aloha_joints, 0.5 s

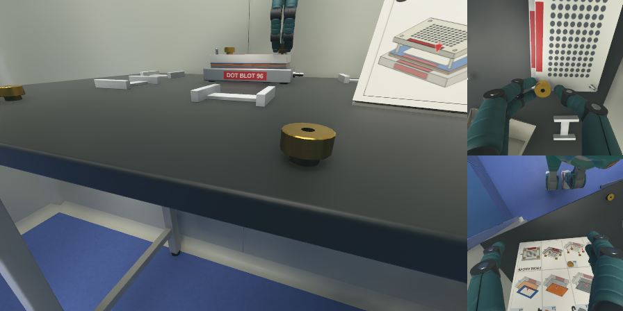R joints 160 80 -73 119 138 -107 -7, 330 -171 257, 0 0 -100, 0 100 0, 126, tips 0 -75 146, 12 74 147, -12 74 147. L joints 121 76 -72 88 -80 98 62, 577 285 74, 0 0 -100, 93 37 0, 27, tips 0 23 146, 12 -22 147, -12 -21 146. Torso joints 287. Base. Head 40 25. Camera 156 59 50, 69 58 -42, 64 -77 0
[2.120, 1.333, -1.254, 1.535, -1.388, 1.716, 1.081, 0.22, 0.000, 0.023, 0.146, 0.012, -0.022, 0.147, -0.012, -0.021, 0.146, 2.791, 1.397, -1.267, 2.075, 2.405, -1.874, -0.125, 1.00, 0.000, -0.075, 0.146, 0.012, 0.074, 0.147, -0.012, 0.074, 0.147, 0.287, 0.000, 0.000, 0.000, 0.698, 0.437]

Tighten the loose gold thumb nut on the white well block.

[2.147, 1.349, -1.298, 1.546, -1.370, 1.694, 2.199, 0.21, 0.000, 0.020, 0.146, 0.012, -0.020, 0.147, -0.012, -0.021, 0.146, 2.790, 1.397, -1.268, 2.076, 2.404, -1.874, -0.126, 1.00, 0.000, -0.075, 0.146, 0.012, 0.074, 0.147, -0.012, 0.074, 0.147, 0.288, 0.000, 0.000, 0.000, 0.697, 0.437]
